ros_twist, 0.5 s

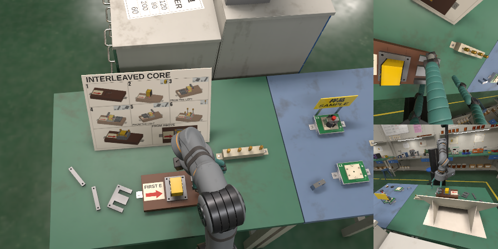R 362 -319 878, -18 -20 -96, 28 -95 14, 98. Base. Camera 211 92 2088, 23 -38 -89, -79 -61 5

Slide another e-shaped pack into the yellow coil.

twist: {linear: {x: -0.001, y: 0.051, z: -0.032}, angular: {x: 0.01, y: -0.01, z: -0.04}}
gripper: {position: 0.086}
cmd_vel: {linear: {x: 0.000, y: 0.000}, angular: {z: 0.000}}
